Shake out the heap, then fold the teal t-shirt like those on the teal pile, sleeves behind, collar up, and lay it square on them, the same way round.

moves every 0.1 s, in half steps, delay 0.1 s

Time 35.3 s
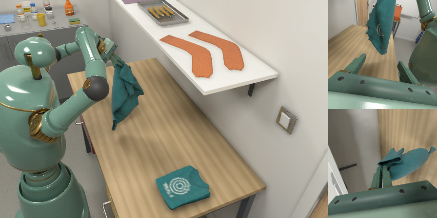C539 R457674552565570530444570455005e444654469 L425719613537537415408500460090e337723658

R498474496500478500500
R497474497500474500500
R497472497502472499500
R498468496501470497500
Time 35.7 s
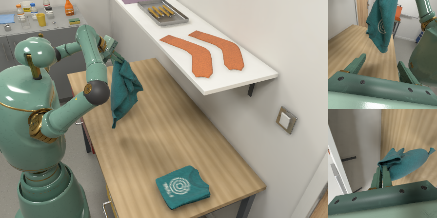C539 R457669552559571539452570447005e445656465 L425719613537538415408500460090e337723658

R498466494499468498500
R496466495500466500500
R496466495500466500500
R496464495500464500500
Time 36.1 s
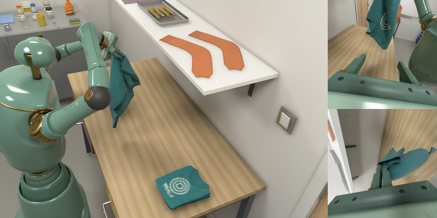C539 R457662551549570552465570438005e446658461 L425719613537538415408500460090e337723658

R495462493500464500500
R495462493502464499500
R495462493502462499500
R495462493500462500500
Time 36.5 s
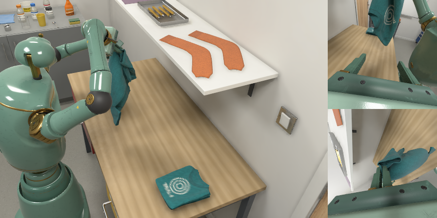C539 R456655550534570563482570431005e447660458 L425719613537538415408500460090e337723658

R495462493500464500500
R493464492500466500500
R493464492500464500500
R494466491500466500500
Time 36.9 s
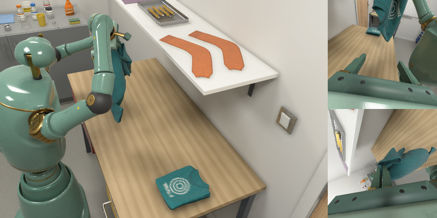C539 R455647548516570569501570429005e447660459 L425719613537538415408500460090e337723658

R495466493500468500500
R494468491499470498500
R494470491499470498500
R495474493500472500500
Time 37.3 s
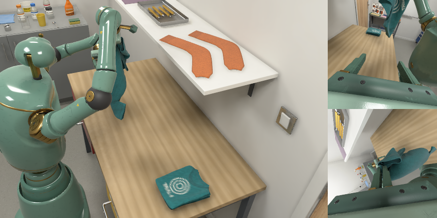C539 R454640547500570571518570431005e446658462 L425719613537538415408500460090e337723658

R495476493500476500500
R495478493500478500500
R496480495500482500500
R498488496500490500500
